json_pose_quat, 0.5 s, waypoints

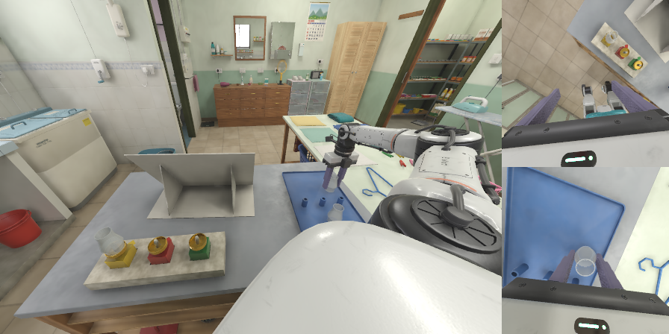R 200 -759 34, 0 0 -100, -63 -78 0, 52. L 426 112 391, 0 0 -100, 0 -100 0, 128. Base. Head -52 34. Camera 125 -69 535, 51 -65 -57, -78 -62 0
{"right": {"position": [0.200, -0.759, 0.034], "rotation": [0.000, -0.943, 0.333, 0.002], "gripper": 0.052}, "left": {"position": [0.426, 0.112, 0.391], "rotation": [0.000, 1.000, 0.000, 0.000], "gripper": 0.128}, "base": [0.000, 0.000, 0.000], "head": [-0.901, 0.601]}

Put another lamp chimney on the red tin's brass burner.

{"right": {"position": [0.217, -0.710, 0.088], "rotation": [0.000, -0.943, 0.333, 0.001], "gripper": 0.046}, "head": [-0.899, 0.601]}
